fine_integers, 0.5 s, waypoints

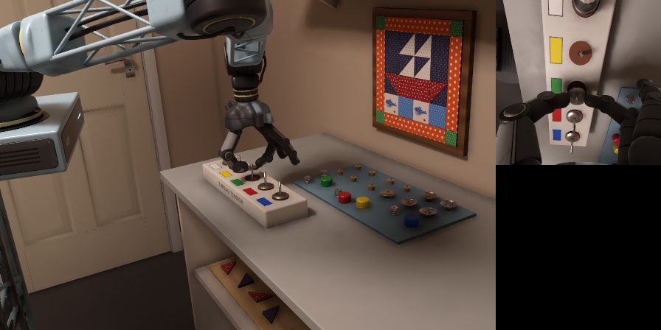R 565 157 76, 0 0 -100, 96 30 0, 23, tips 0 -26 158, 30 108 169, 0 20 160, -30 108 169. Base. Camera 351 -1066 541, 15 93 -35, 98 -19 -8
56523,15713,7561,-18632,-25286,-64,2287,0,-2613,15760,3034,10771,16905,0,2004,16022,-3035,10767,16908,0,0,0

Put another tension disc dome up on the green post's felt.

56542,15703,6362,-18636,-25286,-73,788,0,-2372,15620,3034,10826,16920,0,1505,15726,-3034,10822,16923,-7,0,-1
